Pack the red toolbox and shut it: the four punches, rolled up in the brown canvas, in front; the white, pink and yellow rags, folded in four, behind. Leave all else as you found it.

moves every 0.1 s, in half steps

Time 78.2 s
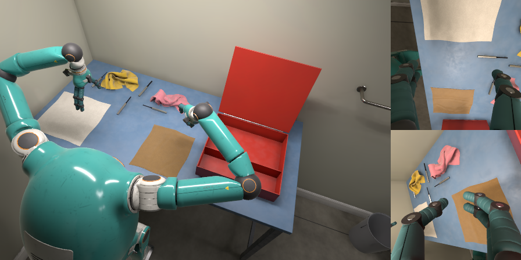C553 R501710432474577558563559449027t500477646i512521647m488521646e554688337 L391705449500600500534500594126t500575645i512426647m488426647e321668437

B502504498
hold
hold
hold
hold
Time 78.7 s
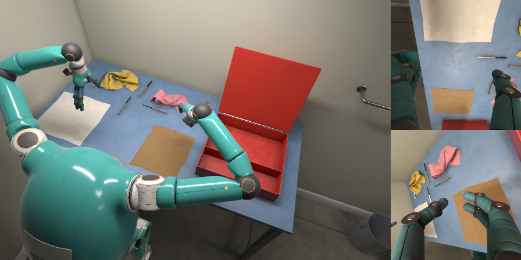C553 R501710432474577558562559449027t500477646i512521647m488521646e553688338 L391705450500600500534500594126t500575645i512426647m488426647e320668438

hold
hold
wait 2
B502500497
B509500484
B518499467
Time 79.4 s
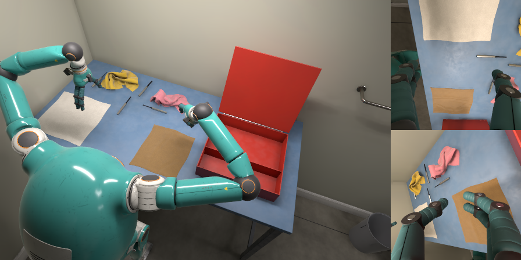C553 R503710431475577559562559448027t500477646i512521647m488521646e554688336 L393705451500600500535499594126t500575645i512426647m488426647e322668441

B525498456
B525498458
B518499470
hold
hold
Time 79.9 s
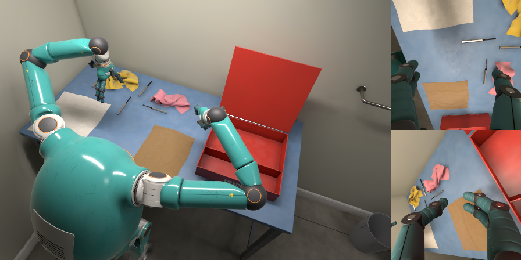C553 R519711430482577561555559441027t500477646i512521647m488521646e557688328 L412705463500600500547500588126t500575645i512426647m488426647e340668460

hold
hold
hold
hold
hold
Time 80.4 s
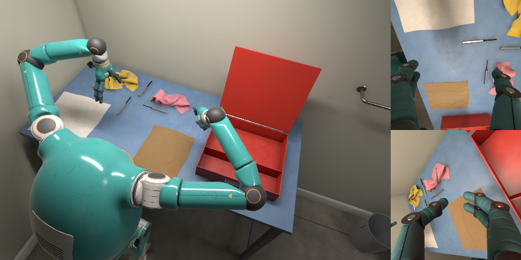C553 R518711429482577561555559441027t500477646i512521647m488521646e557688328 L411705462500600500546500589126t500575645i512426647m488426647e339668459

hold
R501500503
R502498508504498497500
R503494515509496496500
R506490523513496493500
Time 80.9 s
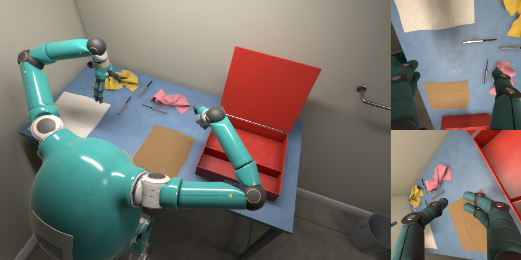C553 R518710431482576563557560444027t500477646i512521647m488521646e557688329 L411705461500600500546500589126t500575645i512426647m488426647e339668459

R507488533518494492500e501506512
R509484543523490487500e502504510
R509476550527488483500e502506513
R509470555534488479500e501512519
R506466560538486475500e502518522
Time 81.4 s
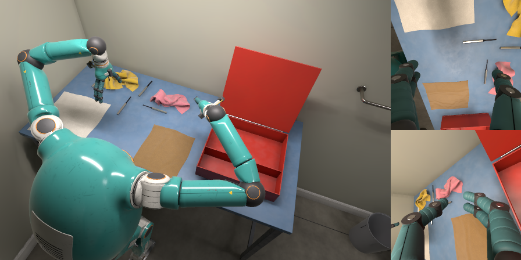C553 R520704443486562577570562464027t500477646i512521647m488521646e558691333 L411705461500600500546500589126t500575645i512426647m488426647e339668459

R505462564541484470500e501518528
R501452566544482464500e501512528
R495450565546480461500e500516534
R488442564550478457500e499514531
R478442558553478451500e497516535
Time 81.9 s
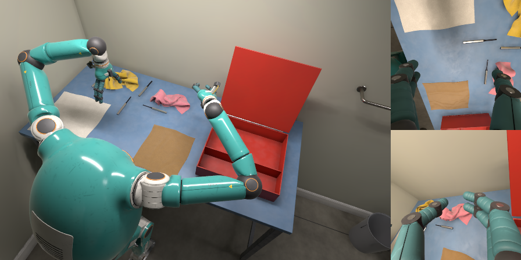C553 R520691462486531594591541501027t500477646i512521647m488521646e558695342 L411705461500600500546500589126t500575645i512426647m488426647e339668459

R468442551556478446500e496518537
R464450542555478448500e496524537
R469458529552478458500e498520521
R477478513547478466500e499518506
R478496499541476470500e499518502
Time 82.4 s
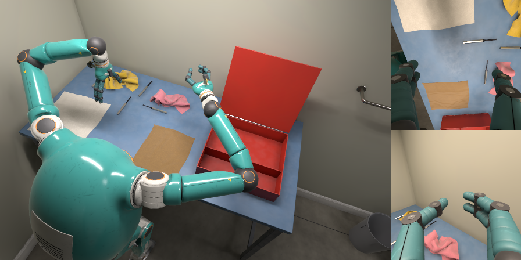C553 R512677471471492595595491529027t500477646i512521647m488521646e557699349 L411705462500600500546500589126t500575645i512426647m488426647e339668459

R459504496540472463500
R429494501548468444500
R402486505560466426500e486506560
R384492501568464416500e481504574
R378514496568464411500e476496578
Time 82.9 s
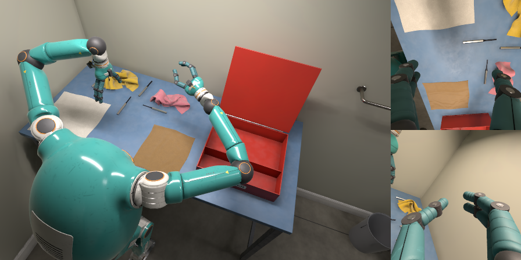C553 R490676471434479572560427533027t500477646i512521647m488521646e554702360 L411705461500600500546500589126t500575645i512426647m488426647e339668459

R380536491568462411500
R388554488565458412500
R400574488562456413500
R418588488559454416500
R437596491554452416500e458474566
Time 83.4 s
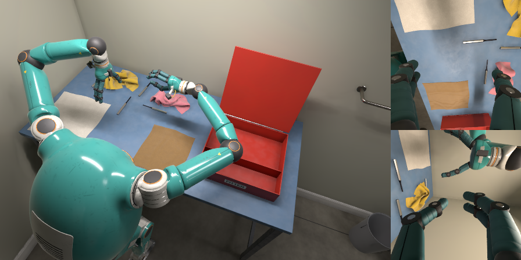C553 R460693467407514534480403484027t500477646i512521647m488521646e545697380 L411705461500600500546500589126t500575645i512426647m488426647e339668460

R458598494549452417500e455472562
R480598499543452419500e455466555
R499590502537452422500e453462550
R515580506532454424500e452464547
R528566511525458427500e453466541
